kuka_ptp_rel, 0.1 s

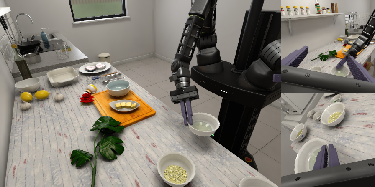R joints -51 47 -33 121 125 39 58, 516 141 945, 42 70 -58, 63 -68 -38, 7. L joints -23 -37 -75 128 40 68 36, 359 346 1170, 72 -70 -7, -66 -64 -39, 110. Torso joints 595. Camera 935 505 1394, -43 -75 -50, -85 52 -5

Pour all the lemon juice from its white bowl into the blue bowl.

R: PTP_REL {A1 -0.01, A2 -0.27, A3 0.01, A4 -0.06, A5 -0.36, A6 -0.24, A7 0.32}
R: GRIP(0.0)
